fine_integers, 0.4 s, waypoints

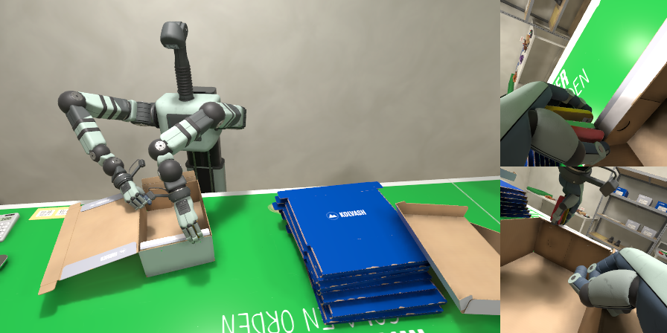R 513 -19 110, 2 59 -81, 87 39 30, 0, tips 29 55 86, 18 35 54, 5 34 54, -8 32 49. L 639 180 130, -15 20 -97, -90 -44 5, 38, tips 12 -14 104, 18 -65 106, 4 -66 105, -11 -60 102. Base. Camera 1253 445 766, -84 -12 -53, -13 99 -1
51321,-1930,11042,-13913,-23605,-7801,0,2892,5450,8611,1751,3524,5360,485,3399,5372,-824,3187,4949,63895,18031,13031,-25688,16053,3562,3824,1194,-1427,10438,1799,-6451,10560,355,-6572,10507,-1056,-5960,10241,0,0,0

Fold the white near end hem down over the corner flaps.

51278,-1955,10476,-13919,-23473,-7705,0,2952,5548,8616,1749,3580,5364,488,3397,5370,-752,3122,4845,63955,18013,11945,-25702,16069,3598,2487,1242,-1679,10420,1791,-6353,10553,360,-6544,10502,-1043,-6000,10240,2,3,-4
